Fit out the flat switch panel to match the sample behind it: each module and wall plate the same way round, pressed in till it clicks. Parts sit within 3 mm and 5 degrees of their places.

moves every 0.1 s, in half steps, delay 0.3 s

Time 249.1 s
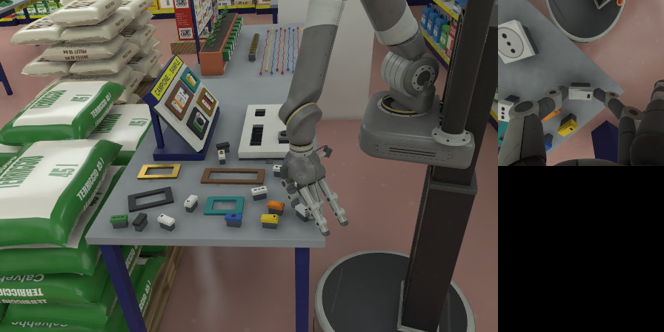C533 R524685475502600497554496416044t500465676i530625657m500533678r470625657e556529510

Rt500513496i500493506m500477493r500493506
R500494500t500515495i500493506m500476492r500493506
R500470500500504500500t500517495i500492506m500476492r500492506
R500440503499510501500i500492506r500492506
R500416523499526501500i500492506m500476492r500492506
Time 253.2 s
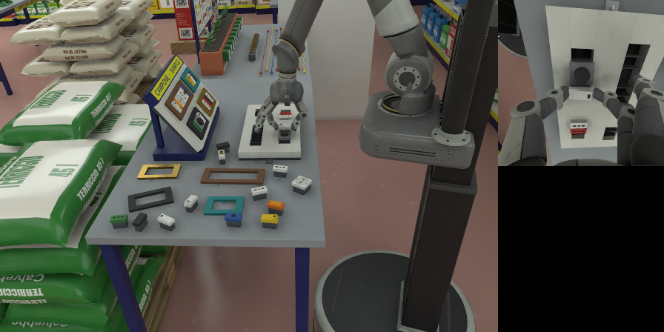C533 R520678583495600504401494510038t500468676i530597676m500530678r470596676e565525545

R499504501496500499500t500512497i500499500m500481495
R499508504492500497500t500504499m500494499
Rt500499500i500501500m500501500
R499502501499500499500t500498500i500501500m500502500
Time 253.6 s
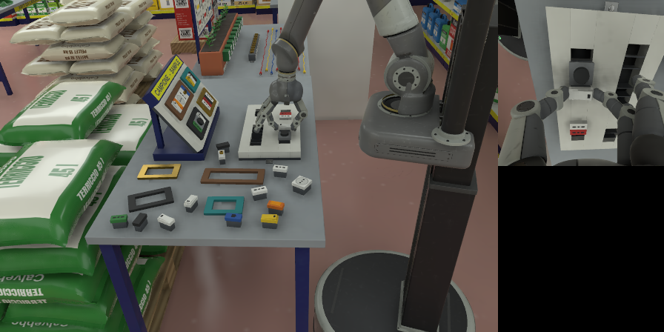C533 R520678583495600503401494510038t500468676i530597676m500530678r470596676e565526547

R499496499t500497500m500503500
R501488499t500496500m500504500
R508468500500500497500t500493500i500513492m500505500r500514493
R517454500500500492500t500495500i500520487r500517491
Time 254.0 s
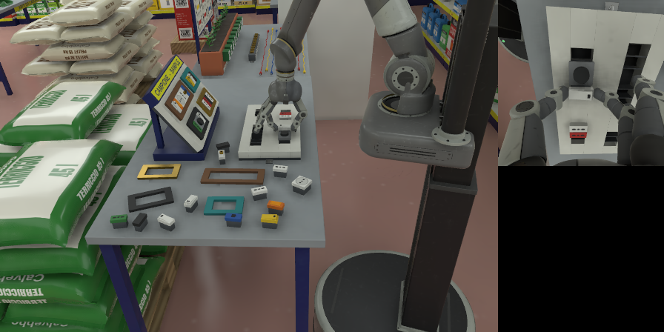C533 R520679583496600499401496511043t500466676i530598676m500532678r470596676e563527549

R534466497500500486500t500497500i500520487r500520488
R544490496500500483500i500515489r500515490
R534506497500500489500i500509493r500512491
R516514499i500506495r500508493
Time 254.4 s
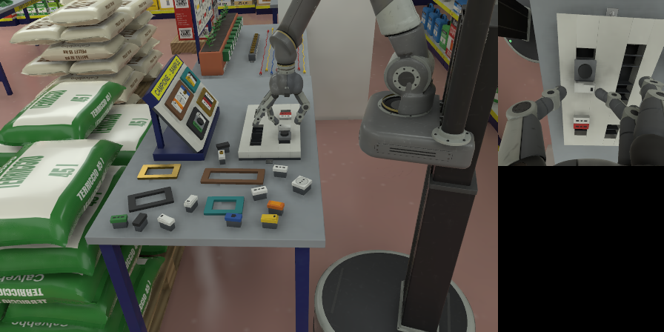C533 R523672583500600500401500510053t500461676i530611667m500537679r470609669e568524546

R506518500
R500522500i500502498
R500522500m500501500
R500520500
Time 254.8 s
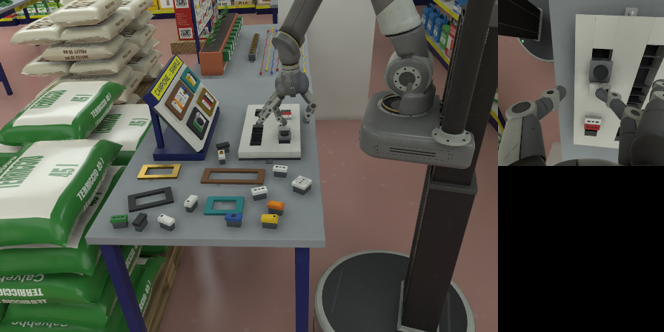C533 R529673582507600500401507510053t500460676i530623658m500537678r470623659e568524544

R500520500m500504501
R503522500m500505502
Rm500506502
Rm500506503
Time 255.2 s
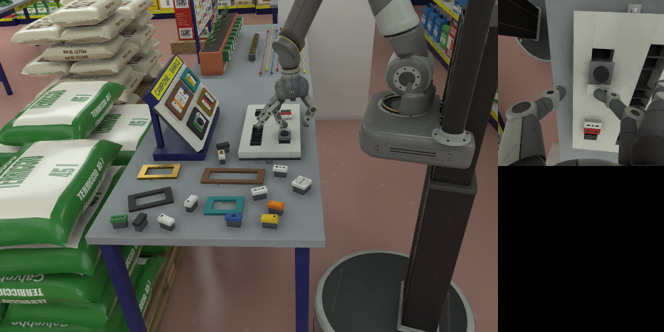C533 R528676582506600500401506510050t500460676i530625657m500534676r470624657e566525546

Rm500507504
hold
R501508499m500507504
R501498499m500508504
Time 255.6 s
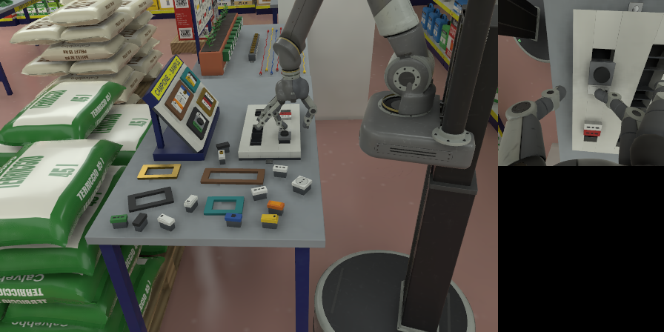C533 R528677583505600500401505510051t500460676i530625657m500535676r470624657e565526547

R501484496m500509504
R493470479500502497500
R486464455m500500499
R476474425500506500500m500495498
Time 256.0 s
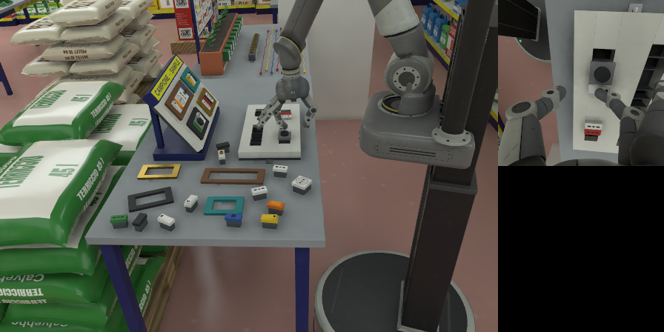C533 R529676582506600500401506510055t500460676i530625657m500538679r470624657e566525546

R468490404500510500500
R467498394500512500500
R467500394499512501500m500498499
R467500394499512504500m500499499
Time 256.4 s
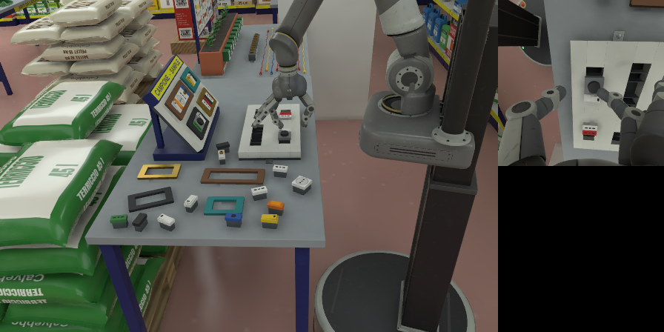C533 R525670570506600500401506514056t500460676i530625657m500540679r470624657e571522540

R467502394500512503500
R468506398499510501500
R470514408499510501500
R480524438
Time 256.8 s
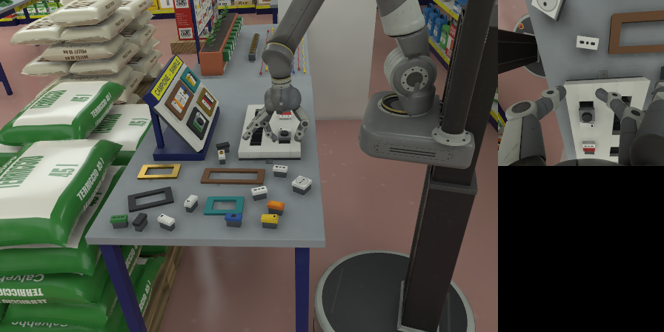C533 R517670546504600500403504524054t500461676i530625657m500537678r470624657e571521532

R491532469
R497522492497500503500
hold
hold
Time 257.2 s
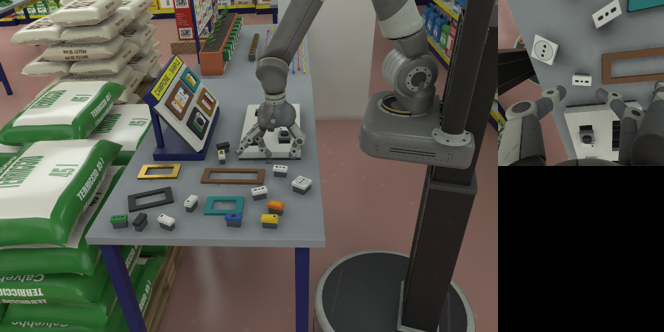C533 R512674529504600500405504529054t500461676i530625657m500537678r470624657e566523526

R500500500
hold
hold
hold
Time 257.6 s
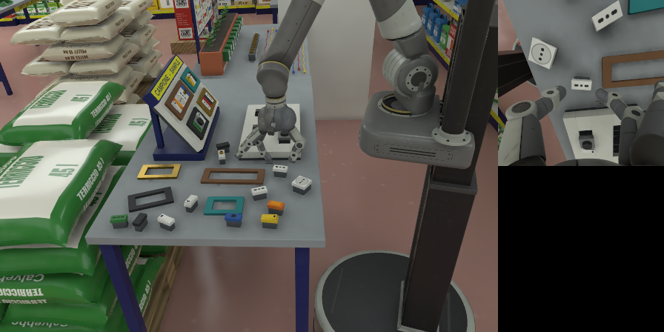C533 R512676528503600499404503529054t500461676i530625657m500537678r470624657e563524526

R500514500
R499530501
R499536501
R500532500t500504500m500496500
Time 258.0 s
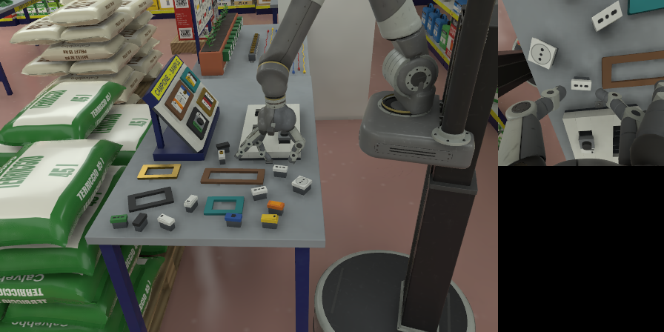C533 R511676528503600499404503529054t500461676i530625657m500537678r470624657e563524526

R500524500t500505500m500495500
R500514500
R500506500t500505500m500495500
Rt500505500m500495500
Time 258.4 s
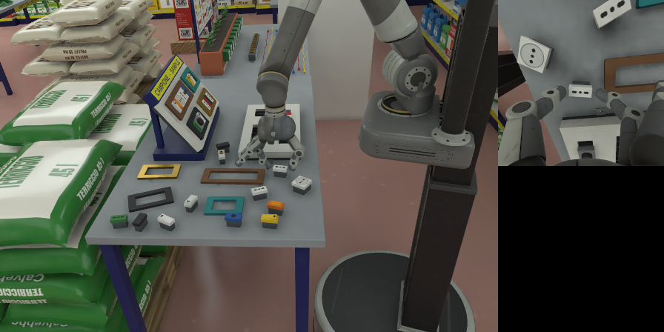C533 R511684528503600499404504529051t500462676i530625657m500536678r470624657e557528526

Rt500505500
Rt500502499i500499501m500496499
Rt500508498i500494505m500487496r500494505
Rt500513496i500493506m500478493r500493506
R500496500t500515495i500492506m500477492r500493506
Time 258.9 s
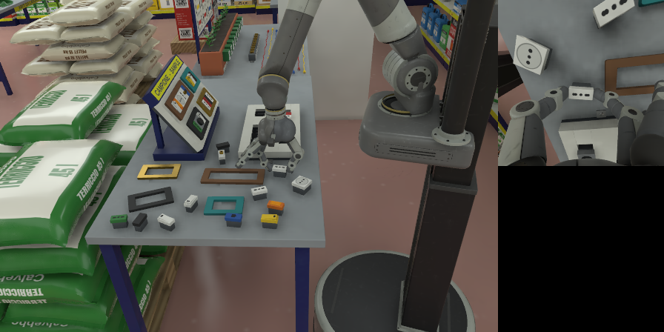C533 R511685528503600499404503529042t500467676i530625657m500532678r470624657e555528526

R500472500t500516496i500492506m500477493r500492506
R499444507500498500500i500492506r500492506
R493430535499496501500t500515496i500492505r500492506
R482434567497494503500i500492505r500492505
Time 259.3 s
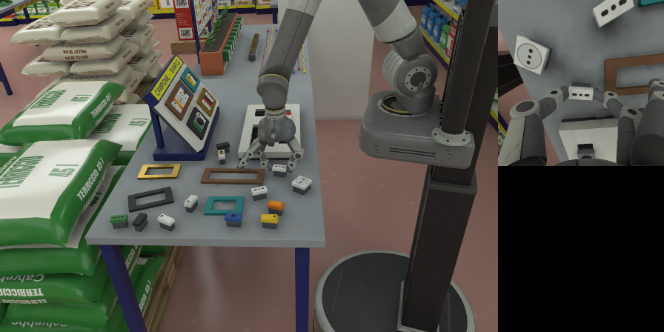C533 R511685528503600499404503529039t500468675i530618662m500530677r470618662e555528526

R474458592494490503500i500492505m500476492r500492505
R471482606494490503500i500492505r500493504
R471496612496490504500i500492505r500493504
R471500612494490506500i500492504
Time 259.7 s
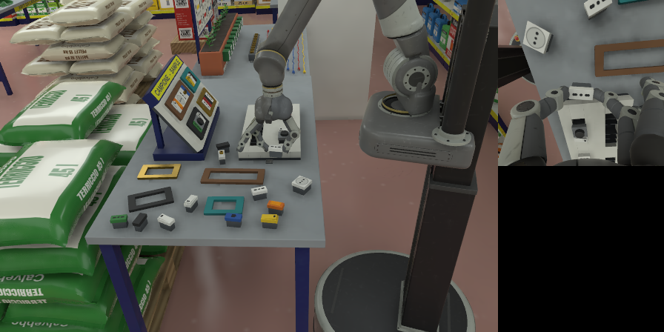C533 R508670538501600497403502525039t500468675i530608669m500530678r470608670e567523529

R471502612494490506500
R471502612496490504500r500497501
R472506608496490504500i500497501
R474512598497492503500r500497501e468532550
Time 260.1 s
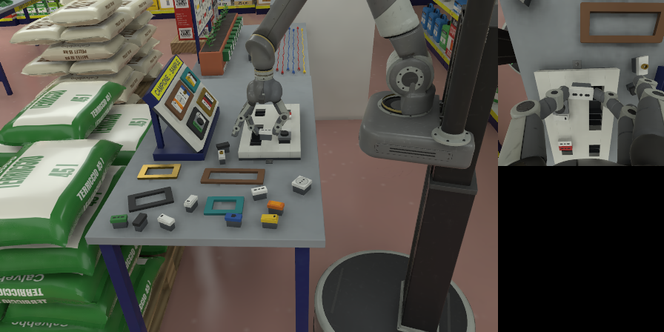C533 R502669563498600492401499517039t500468675i530598675m500530678r470600674e563525540

R483524568r500496501e468530535
R492532534500500503500e475522526
R496522510e487512513
hold
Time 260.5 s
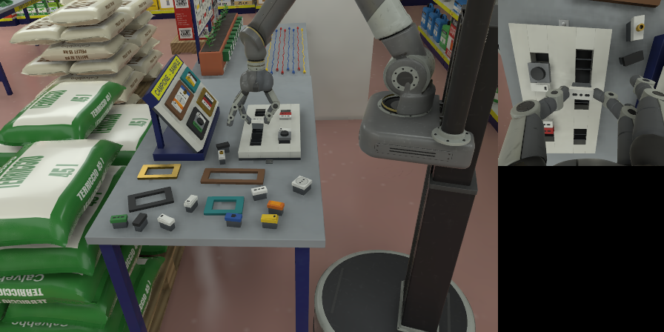C533 R496671586497599489401498510039t500468675i530595676m500530678r470597675e556531553

hold
hold
hold
hold
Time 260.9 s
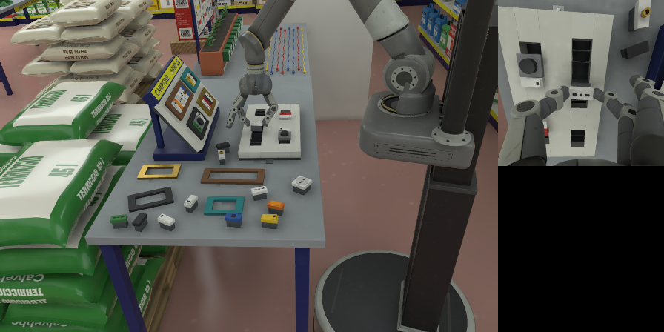C533 R495675588496599489401497510039t500468675i530594676m500530678r470594676e553535556

R503504503501498501500
R504510504
R506510506
R506508506501500499500
R500506500508500494500
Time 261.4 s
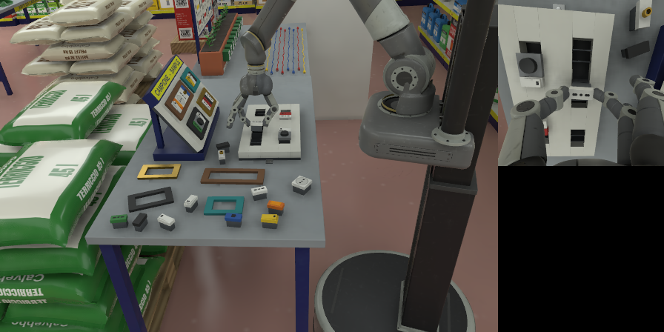C533 R495676589495599489401496510039t500468675i530594676m500530678r470594676e553534556

R494506492516500490500
hold
R500502497504498499500
R501500501
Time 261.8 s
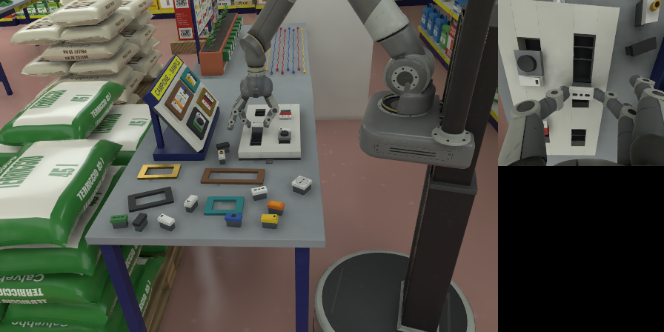C533 R496677589498600493400499510039t500468675i530594676m500530678r470594676e552535555

hold
hold
hold
R499504499503500497500t500507498m500488497
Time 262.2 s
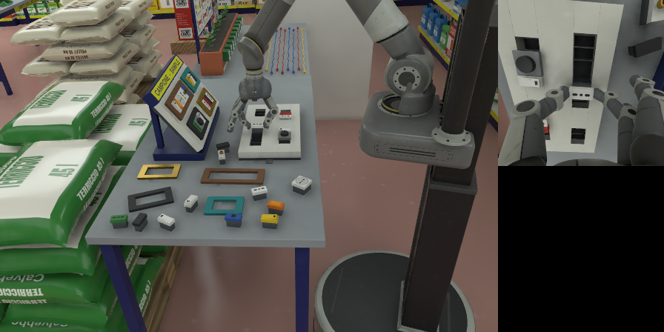C533 R495678589500600497400500509039t500468675i530594676m500530678r470594676e550535552

R497506497507500496500t500501500m500499500
R497506497t500498500m500501500
R501502499501500499500t500497500m500502500
R501496501t500496500m500503500
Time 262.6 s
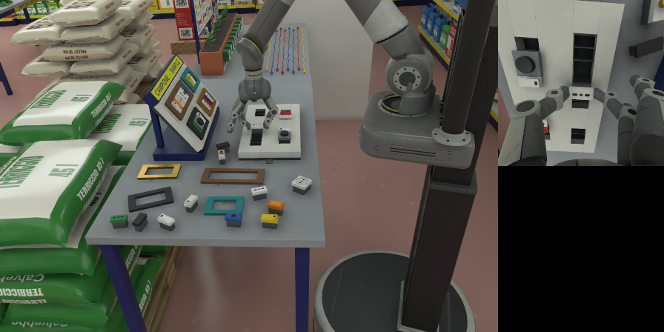C533 R495678588501600498400501509039t500468675i530594676m500531678r470594676e549536552

R500488500t500494500i500509496m500505500r500509496
R507470499501500496500i500517491r500519490
R516456499500500492500i500517491r500518490
R533468498499500487500i500516489r500516490
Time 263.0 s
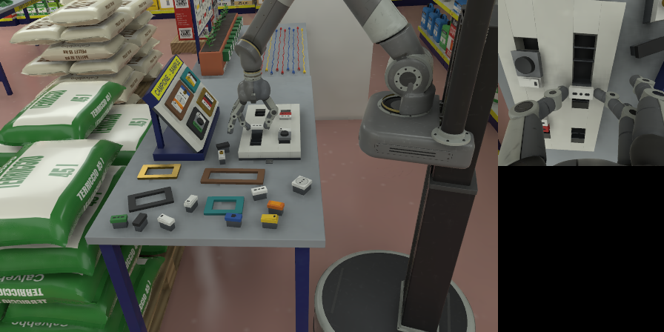C533 R495678588502600500400502509045t500465676i530594676m500533678r470594676e548536550

R545492500499500484500i500515489r500513490
R533506498499500490500i500512491r500511492
R514512497499500496500r500508494
R506518500
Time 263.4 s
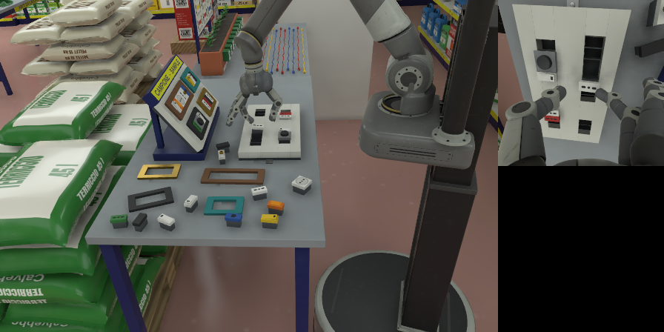C533 R501671588509600500401509509053t500461676i530614665m500537678r470615665e552533548

R501522501i500502498
R500522500i500502498
R501522499
R504522499i500503497m500502501
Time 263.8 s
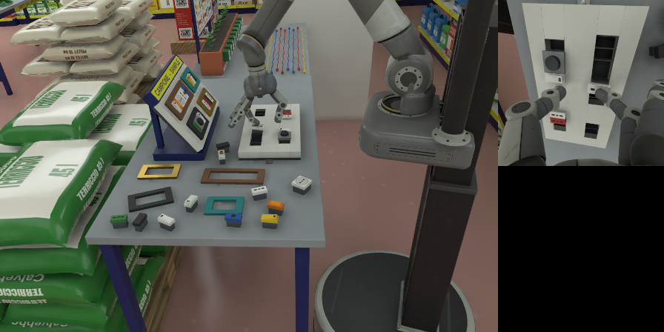C533 R504674588512599499401512509053t500460676i530623659m500536678r470624658e551533548

R504522499i500503497
Rm500502502
hold
Rm500503503
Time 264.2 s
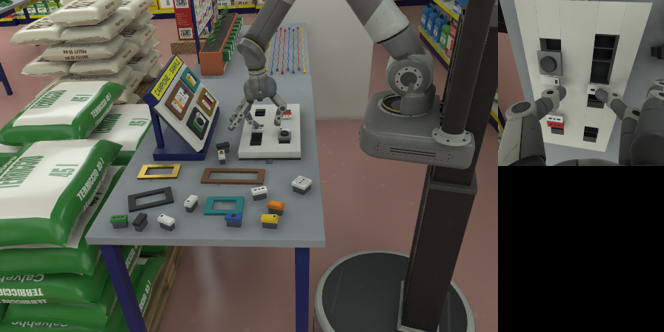C533 R504677588511599499401511509053t500460676i530623659m500537677r470624657e549535549

hold
R504510499m500503503
R506498500m500503503
R507484496
R508470477500502497500
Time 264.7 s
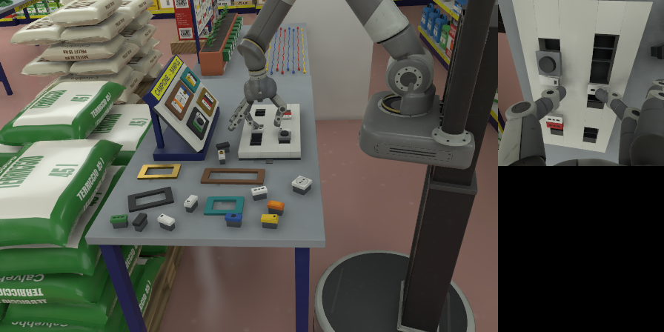C533 R503677588510599499401510509053t500460676i530622659m500537677r470624657e549535549

R513464453500506500500m500499499
R519474424500514500500m500498498
R526488402500520500500
R529496394500522503500
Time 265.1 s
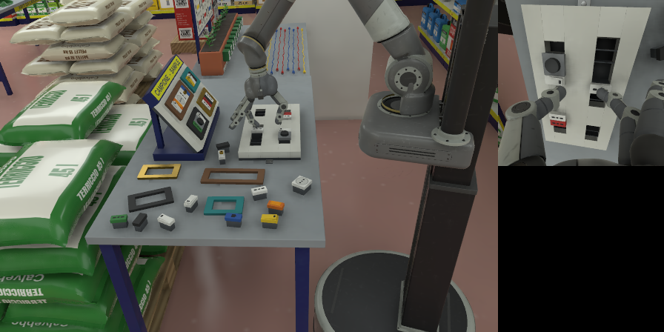C533 R505674586511599499401511509056t500460676i530622659m500540680r470624657e552533547

R531498392500524503500
R531500392500526503500
R529502391500526503500
R531500392500526503500
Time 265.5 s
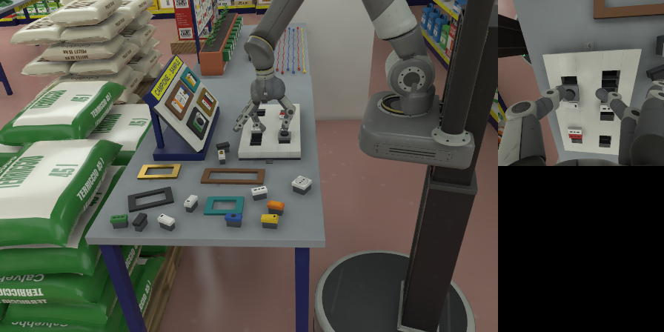C533 R510670565509600498403510523054t500460676i530622659m500538678r470624657e561526537

R531498392501528504500
R531500392501526504500
R531502392500524503500
R529506397499522501500
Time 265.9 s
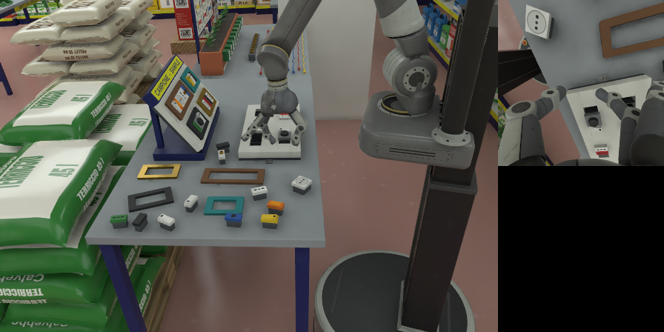C533 R517670541506600498410507542054t500460676i530622659m500538678r470624657e570522529

R526512408499518501500
R518524436499510501500
R510532467
R503522489499502499500
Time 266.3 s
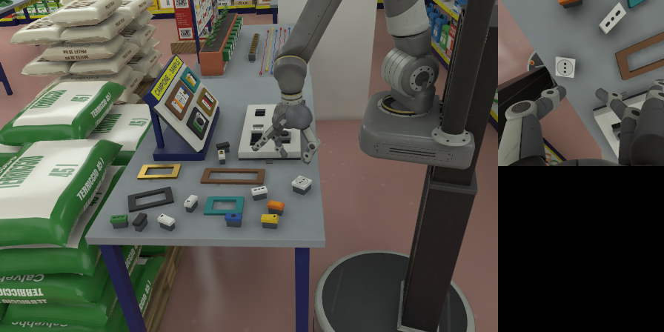C533 R523670520503600498418504557054t500460676i530622659m500538678r470624657e577520522

hold
hold
hold
hold
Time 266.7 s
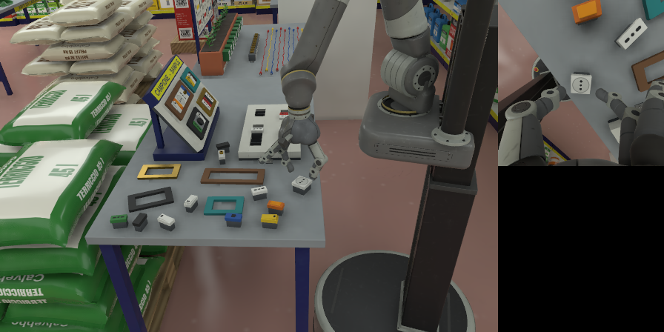C533 R526676508503600499422503563054t500460676i530622659m500538678r470624657e573521518

R500516500
R503532500
R500538500
R500532500t500504500i500502498m500496500
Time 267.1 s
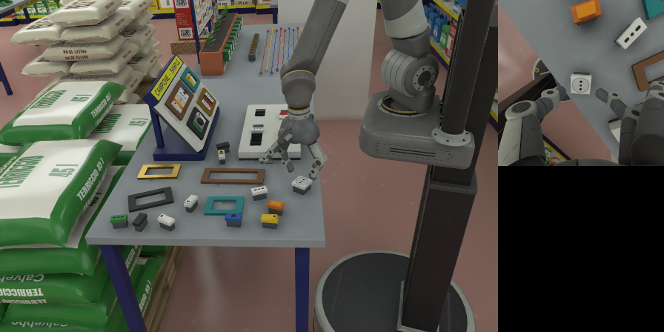C533 R526676508503600498423504563054t500460676i530622659m500538678r470624657e573521518

R500522500m500495500
R500514500t500504500
R500508500t500504500i500503497m500495500
Rt500504500m500495500
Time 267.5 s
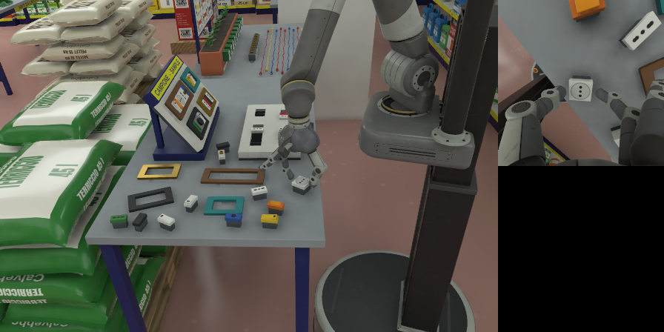C533 R526683508503600498423504563054t500460676i530622659m500538678r470624657e565524516

Rt500504500m500495500
Rt500501500m500499500
Rt500505499i500502498m500491498r500499501
Rt500511497i500498501m500482494r500495504
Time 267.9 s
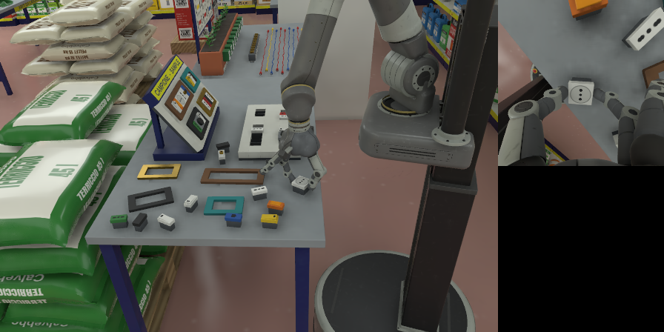C533 R526685508503600498423504563043t500465676i530621660m500531678r470624657e563525516

R500494500t500515496i500495504m500476492r500492507
R501468501i500493505r500492506
R499442507499496501500t500516496i500495504m500477493r500492506
R485432535500488503500i500497502r500492506
R469436568501482501500r500492505
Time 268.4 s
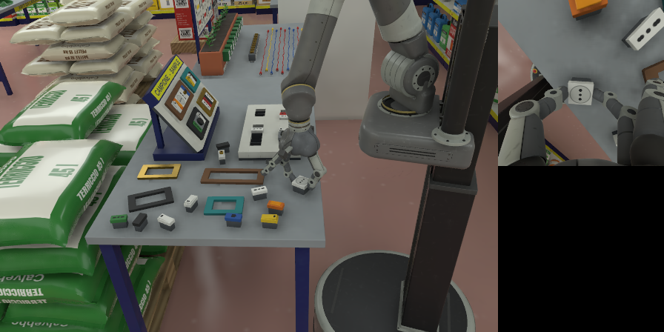C533 R526685508503600498423504563039t500466676i530615665m500529678r470620661e563525516

R458460591500478500500i500500499m500477492r500492505
R454484603500476503500i500501499m500476492r500493505
R450496608500474503500r500492505
R451498609500472503500r500494503
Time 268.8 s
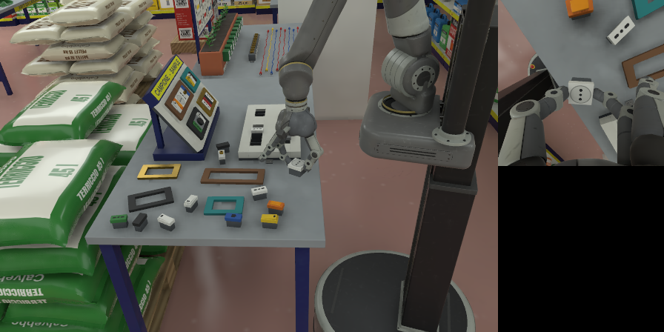C533 R523671515501600498418502557039t500467676i530607671m500529678r470611668e577520522

R451500609500472503500r500500499
R451500609501474504500r500500499
R451500609501474504500r500497501
R451502606500474503500r500494503
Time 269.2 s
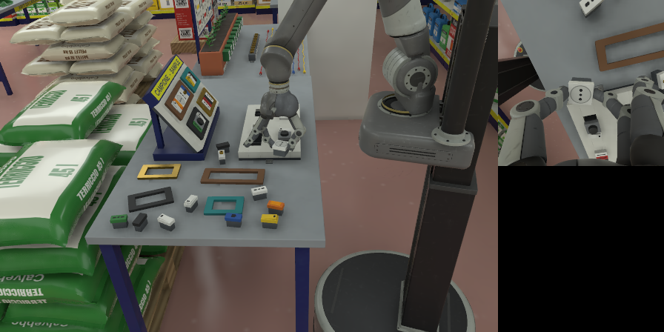C533 R512669539500600497408501539039t500467676i530603673m500529678r470601674e571521529

R454506603500478503500r500494503
R458512596500482503500e458528543
R471524567500490503500e462528533
R483532534500496503500e469522523
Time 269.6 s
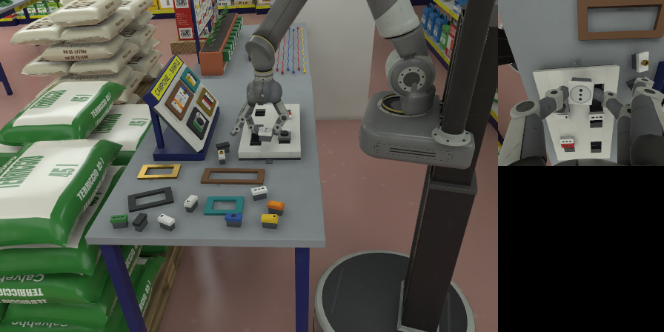C533 R501669563499600496402499519039t500467676i530603673m500529678r470599674e562526539

R494522511e484510510
hold
hold
hold
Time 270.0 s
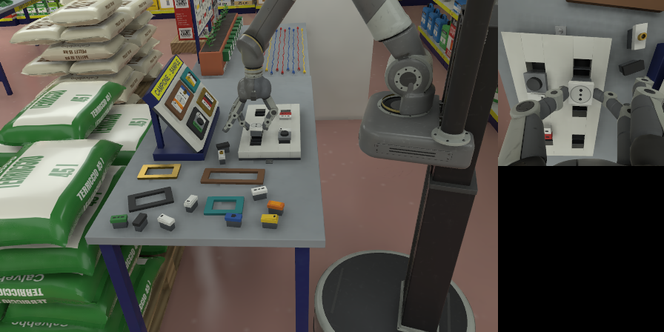C533 R494674579498600495400498509039t500467676i530603673m500529678r470595676e553532547

hold
R501506504503500503500
R506510508504500504500
R509510508
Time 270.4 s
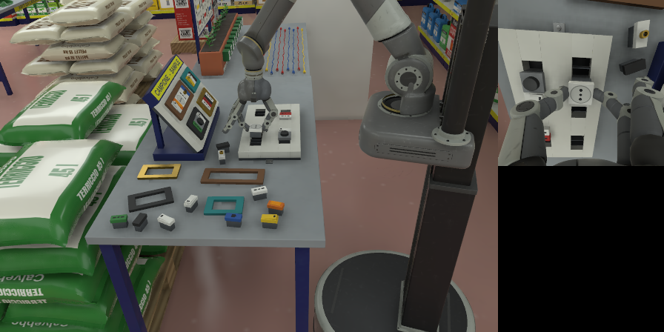C533 R494675579497600495400498510039t500467676i530603673m500529678r470595676e552532548

R506506506
R500506500504500496500
R496508496506500491500
R496508496504500493500
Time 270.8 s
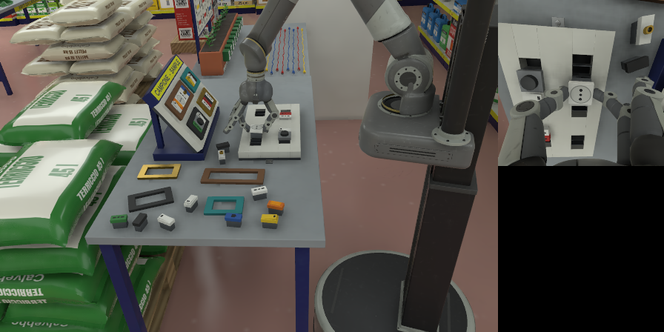C533 R495677580495600497401496510039t500467676i530603673m500529678r470595676e553532548

hold
hold
R500498500
hold
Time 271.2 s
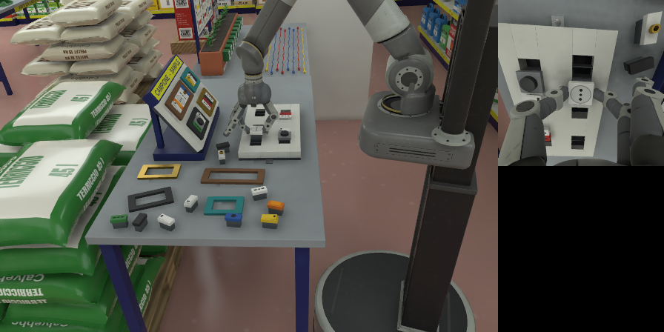C533 R494678580499600500400499510039t500468676i530603673m500530678r470595676e550534546

hold
R499504499503500497500t500508498i500502499m500488497
R499508499504500496500t500499500i500501500m500499500
R499506499t500498500m500501500
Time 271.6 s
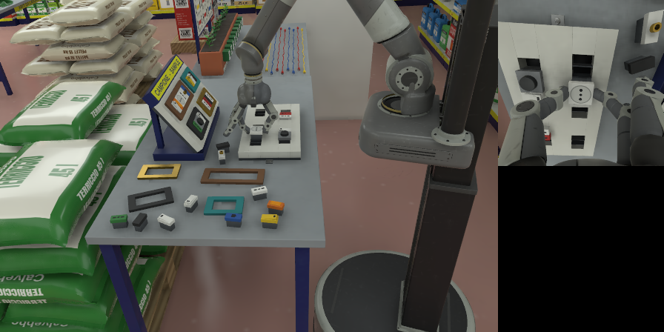C533 R495678580499600500400499510039t500468676i530603673m500530678r470595676e550534546

Rt500497500m500502500
R501494501t500497500i500499500m500503500
R501486499t500494500i500506496m500506500r500508496
R507468499499500496500t500496500i500514491r500517491
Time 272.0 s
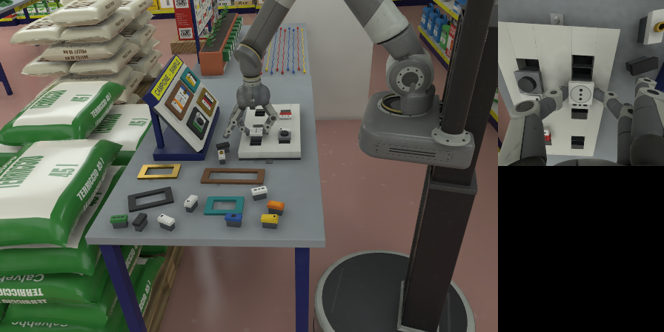C533 R494679580501600502400501510042t500466676i530603673m500531678r470595676e548535545

R516456499497500492500i500515490r500520488
R533468498496500487500i500513490r500516489
R547490496497500483500i500510492r500512491
R535506498499500487500r500510492
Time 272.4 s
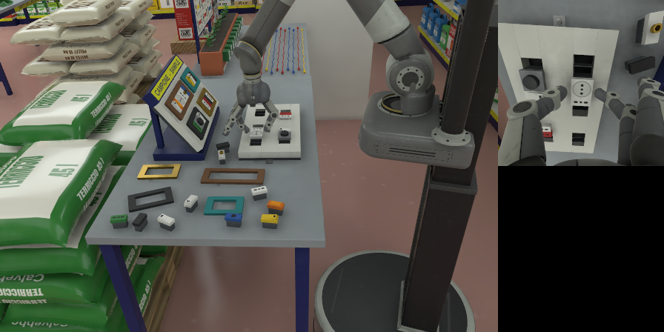C533 R495675580502600501400502510051t500462676i530608670m500536679r470602673e550533544

R516512499i500504496
R506518500499502499500i500502498
R500522500r500502498
R499522501i500504496
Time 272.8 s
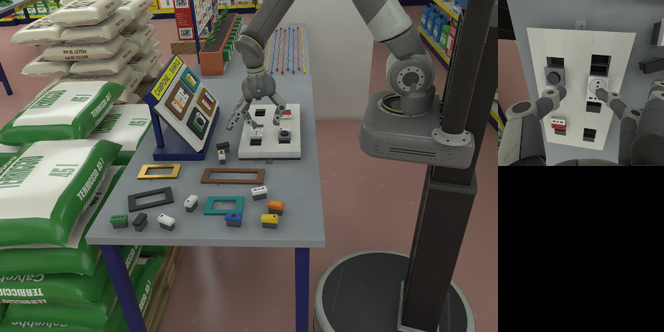C533 R503672579511599500401511509054t500461676i530623659m500538678r470621660e552531543

R500518500
R500514500
R503514500
R503514500i500505496
